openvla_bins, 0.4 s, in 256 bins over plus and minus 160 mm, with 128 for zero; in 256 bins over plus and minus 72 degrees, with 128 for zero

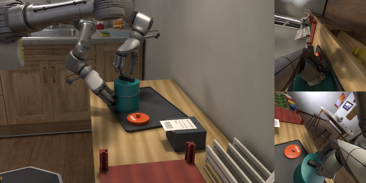R -41 -83 1257, -2 93 36, -71 25 -66, 28, tips 15 29 134, 25 73 135, 6 73 135, -12 74 131. L -120 39 1276, 62 61 50, -37 -33 87, 10, tips 16 -36 134, 26 -61 136, 6 -62 135, -11 -47 60. Camera 541, 1 -94 -35

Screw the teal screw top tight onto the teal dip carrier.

128 144 134 128 117 124 38 129 134 128 128 124 128 128 122 128 128 122 128 128 128 128 128 128 128 0 128 128 128 128 128 128 128 128 128 128 128 128
